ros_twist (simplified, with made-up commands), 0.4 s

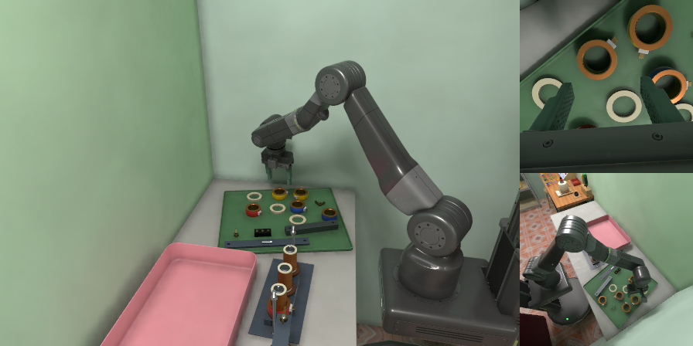R 531 -401 100, -6 -15 -99, -96 29 1, 71. Base. Camera 313 818 795, 21 -86 -48, -97 -22 -3

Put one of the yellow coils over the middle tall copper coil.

twist: {linear: {x: 0.008, y: -0.053, z: -0.096}, angular: {x: -0.02, y: 0.00, z: -0.09}}
gripper: {position: 0.071}
cmd_vel: {linear: {x: 0.000, y: 0.000}, angular: {z: 0.000}}
